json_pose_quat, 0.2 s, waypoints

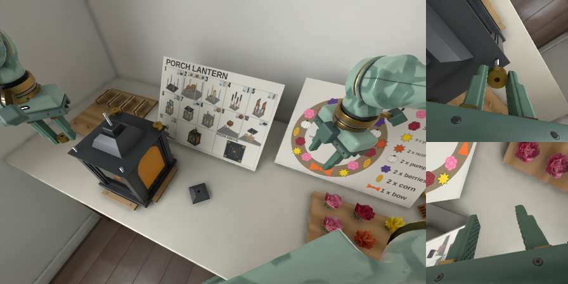R 300 -370 201, 1 0 -100, -99 12 0, 48. L 543 207 245, -1 0 -100, 4 100 0, 25. Base. Head -20 51. Camera 149 -27 579, 59 -22 -78, -35 -94 0
{"right": {"position": [0.300, -0.370, 0.201], "rotation": [0.002, -0.662, 0.749, -0.001], "gripper": 0.048}, "left": {"position": [0.543, 0.207, 0.245], "rotation": [0.003, -0.020, -1.000, 0.002], "gripper": 0.025}, "base": [0.000, 0.000, 0.000], "head": [-0.357, 0.890]}

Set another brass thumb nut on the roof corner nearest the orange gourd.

{"right": {"position": [0.300, -0.370, 0.202], "rotation": [0.001, -0.662, 0.749, -0.005]}, "left": {"position": [0.543, 0.206, 0.239], "gripper": 0.012}, "base": [0.000, 0.000, 0.001], "head": [-0.356, 0.890]}
